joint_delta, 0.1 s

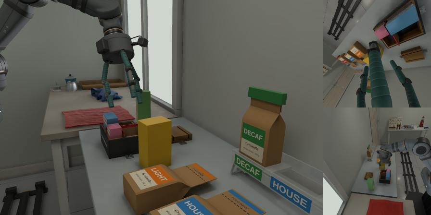R joints -63 77 30 84 -51 69 157, 536 -103 956, 5 -48 -88, -6 87 -48, 92. Torso joints 673. Base. Camera 365 -765 1113, 38 89 -26, 92 -39 0

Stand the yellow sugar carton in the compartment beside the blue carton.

R558480522455481483458515 B500500500
